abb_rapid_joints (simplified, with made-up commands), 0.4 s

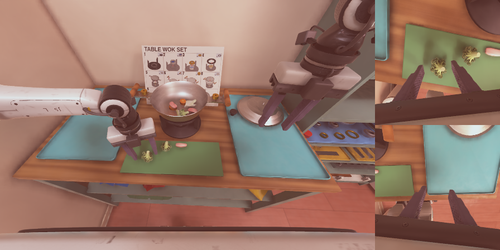R joints 105 59 -85 115 -75 103 -109, 389 -257 212, 0 0 -100, -21 -98 0, 55. L joints 94 45 -105 120 -93 78 -87, 377 166 45, 0 0 -100, 30 -95 0, 68. Torso joints 379. Base. Head 0 50. Camera 147 0 494, 64 0 -77, 0 -100 0
T_ROB_R: MoveAbsJ [104.7,58.6,-84.9,115.4,-75.2,102.7,-108.9], v10, fine, tool0;
T_ROB_R: g_MoveTo 55.2;
T_ROB_L: MoveAbsJ [94.0,44.7,-104.6,120.0,-93.3,78.3,-87.1], v10, fine, tool0;
T_ROB_L: g_MoveTo 67.8;
Set_torso [379.5];
Set_base [0.0,0.0,0.0];
Set_head [0.0,50.0];

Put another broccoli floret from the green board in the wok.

T_ROB_L: MoveAbsJ [91.3,44.2,-106.1,119.1,-96.6,76.2,-86.9], v60, fine, tool0;
